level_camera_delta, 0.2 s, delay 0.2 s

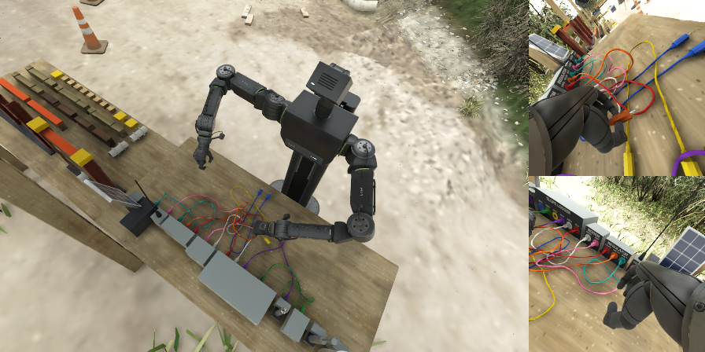R -178 1012 667, 23 96 -13, -49 0 -87, 15, tips 14 20 91, 14 59 92, 5 37 62, -9 34 55, -19 34 49. L 85 1143 405, 2 100 4, 92 0 -40, 3, tips 14 -28 90, 16 -49 92, 5 -37 53, -8 -35 48, -18 -34 43. Base. Camera 1182, 8 85 52, 100 -9 0

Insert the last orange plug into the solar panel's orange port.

R500500500t500500500m500500500r500500500l501500499 L501477500500500500497t504477485i505524482m500500500r500500500l500500500
